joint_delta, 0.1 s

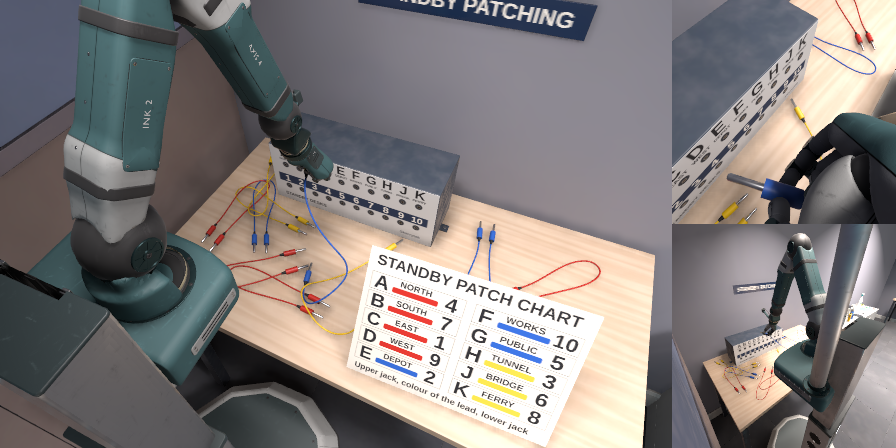R joints 9 24 134 2 85, 490 -35 277, 32 56 -77, 14 -83 -54, 2, tips 17 34 106, 19 57 107, 7 45 63. Torso joints 792. Base. Camera -154 -431 963, 58 30 -76, 41 -91 -5

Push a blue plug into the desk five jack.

R501609476422554498t503520488i504480487m500500500 B500500500
